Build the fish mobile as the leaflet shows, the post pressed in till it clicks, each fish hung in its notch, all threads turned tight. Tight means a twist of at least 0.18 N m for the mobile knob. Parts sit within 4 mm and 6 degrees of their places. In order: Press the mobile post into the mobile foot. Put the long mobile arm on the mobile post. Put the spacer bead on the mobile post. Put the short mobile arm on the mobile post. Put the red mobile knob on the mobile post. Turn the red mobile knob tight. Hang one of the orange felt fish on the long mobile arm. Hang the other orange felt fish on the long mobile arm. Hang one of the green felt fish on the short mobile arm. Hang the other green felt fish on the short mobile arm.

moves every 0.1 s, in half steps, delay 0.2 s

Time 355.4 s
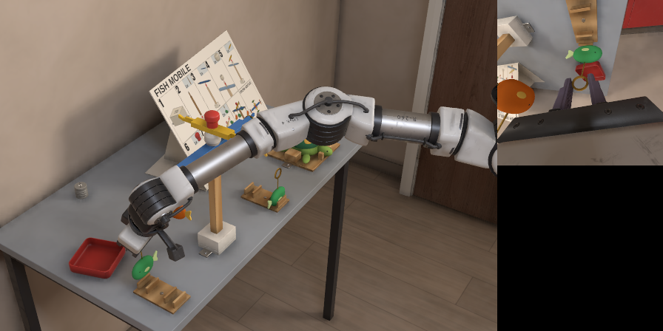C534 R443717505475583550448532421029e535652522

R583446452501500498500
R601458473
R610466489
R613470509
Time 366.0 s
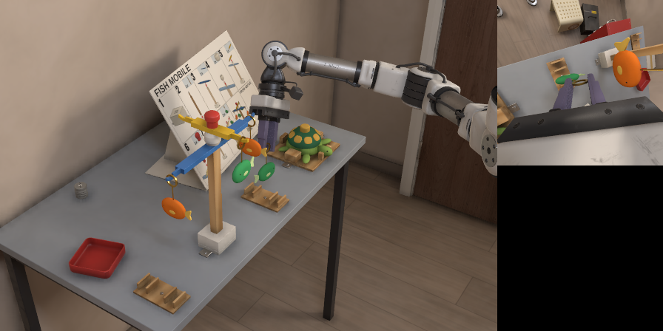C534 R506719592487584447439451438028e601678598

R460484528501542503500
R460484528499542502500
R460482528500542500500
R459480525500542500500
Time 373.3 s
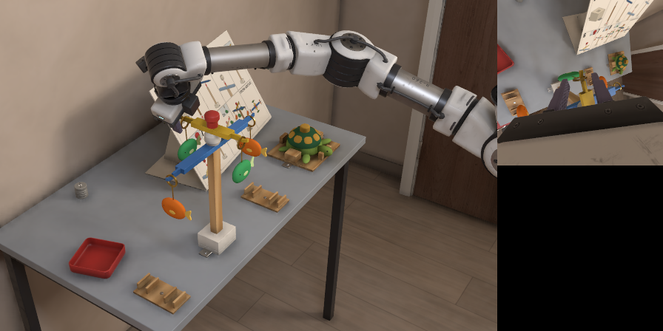C534 R464674556505583556548449571042e547636550

R527404510
R540410535
R549426545
R544458533
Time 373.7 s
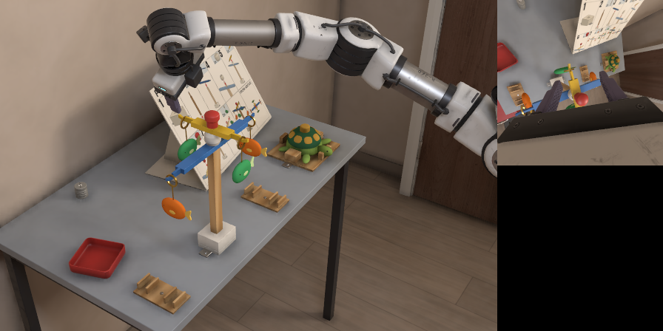C534 R468656557505583556548449571070e551627550

R527488508
R493508476
R463510455
R450506450
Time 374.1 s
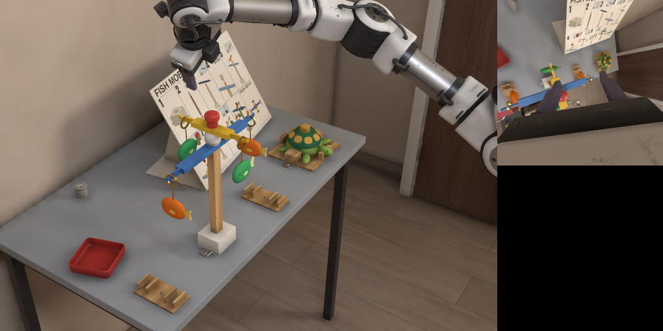C534 R474651559505583556548449571070e555624554

R454498459
R466494475
R477494483
R487498491
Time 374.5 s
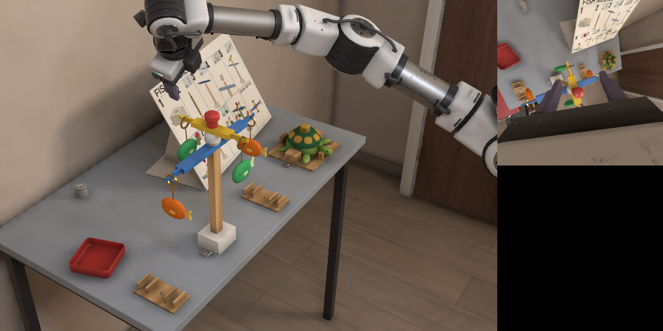C534 R465651551505583556548449571070e547626540

R492498493
hold
hold
hold
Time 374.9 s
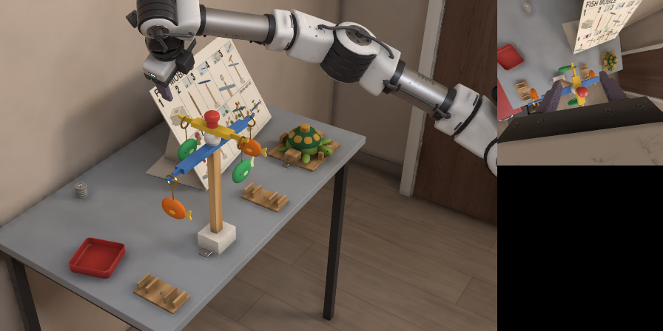C534 R463651549505583556548449571070e545627536

hold
hold
hold
hold
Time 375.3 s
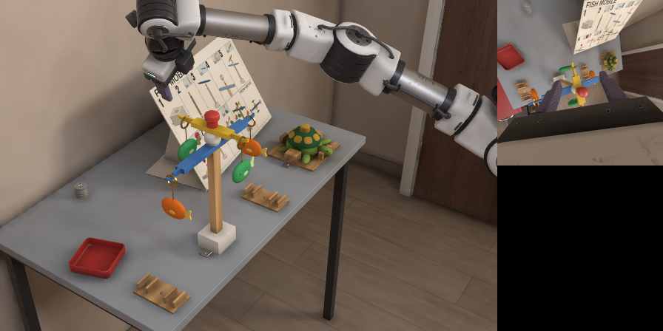C534 R463651549505583556548449571070e545627536

hold
hold
hold
hold
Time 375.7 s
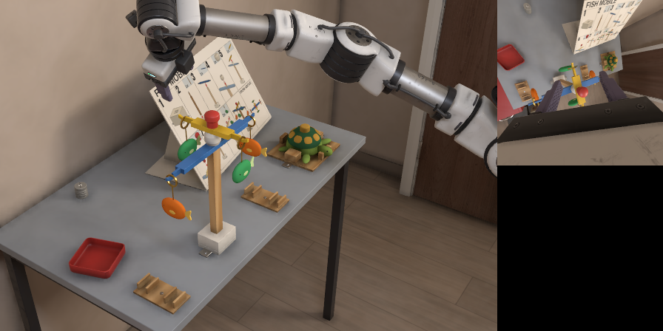C534 R463651549505583556548449571070e545627536

done
